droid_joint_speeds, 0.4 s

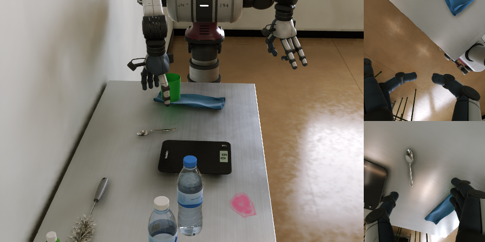R joints 120 -8 6 37 -2 -80 159, 696 -135 1027, -5 1 -100, -86 -51 4, 112, tips 0 -66 145, 23 63 147, 0 64 147, -23 64 147. L joints 157 32 22 106 -43 -63 66, 500 280 1077, -1 -1 -100, -81 -59 1, 27, tips 0 23 129, 23 -102 129, 0 -22 130, -23 -103 129. Torso joints 205. Camera 2088 52 1748, -86 -7 -51, -7 100 -1

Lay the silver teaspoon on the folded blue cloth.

[0.01, -0.01, -0.05, 0.04, 0.03, 0.11, 0.21, 0.11, 0.000, 0.000, 0.000, 0.000, 0.000, 0.000, 0.000, 0.000, 0.000, 0.000, 0.000, 0.000, 0.00, 0.00, 0.00, 0.00, 0.00, 0.00, 0.00, 0.78, 0.000, 0.000, 0.000, 0.000, 0.000, 0.000, 0.000, 0.000, 0.000, 0.000, 0.000, 0.000, 0.000]
